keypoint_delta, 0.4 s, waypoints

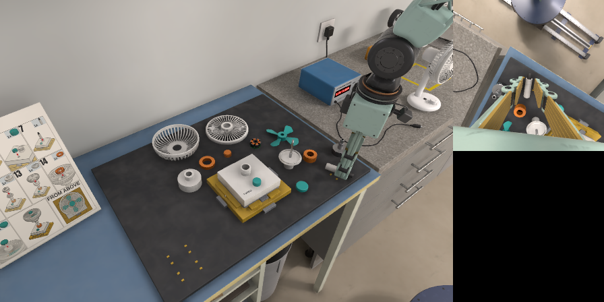R 315 642 605, -5 100 2, -52 0 -85, 34. Camera 689, -1 69 72, 100 2 0

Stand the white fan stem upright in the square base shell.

R500505500497499497502500504
